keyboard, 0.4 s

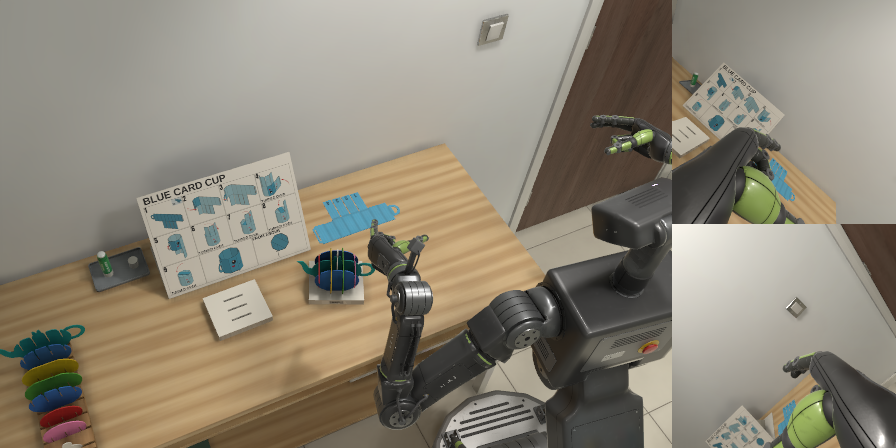R 631 1086 1120, -98 18 2, 6 20 98, 96, tips 15 -12 123, 24 105 124, 6 106 125, -10 40 66, -21 39 60. L 178 1223 947, 43 34 84, 90 -9 -42, 72, tips 15 12 123, 15 -105 124, 6 -44 75, -10 -40 66, -21 -39 60. Base. Camera 1643, 3 79 62, 100 -3 0

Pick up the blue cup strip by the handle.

L> a9 f2 w11 i1 e1 l2
